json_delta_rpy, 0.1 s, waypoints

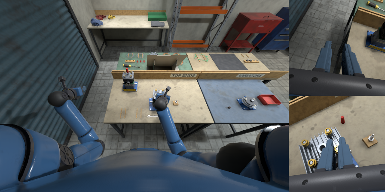R 547 -158 217, 76 -28 -59, -34 -94 0, 12. L 521 438 323, 78 12 -62, 15 -99 0, 24. Base. Head 0 56. Camera 101 0 852, 56 0 -83, 0 -100 0

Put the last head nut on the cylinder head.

{"right": {"position": {"x": 0.4, "y": -0.2, "z": -1.6}, "rotation": {"roll": 0.0, "pitch": -0.2, "yaw": 0.0}, "grip": 0.26}, "left": {"position": {"x": 0.0, "y": -0.5, "z": 0.1}}, "base": {"forward": 0.0, "left": 0.1, "turn_left": 0.0}, "head": {"pan": -0.1, "tilt": 0.0}}
